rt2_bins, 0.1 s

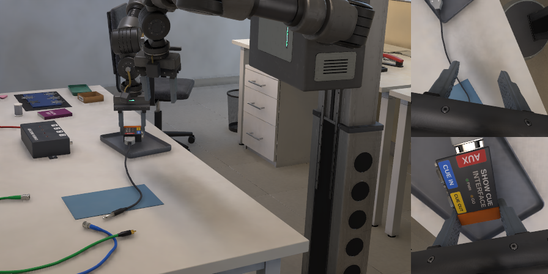R 466 -302 40, -1 -3 -100, 98 -22 -1, 55. L 453 -13 220, -13 -20 -97, -82 57 -1, 62. Base. Camera 872 1525 621, -32 -90 -31, -94 33 2

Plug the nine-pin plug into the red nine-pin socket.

0 128 127 123 128 128 128 151 128 128 128 128 128 128 111 128 128 128
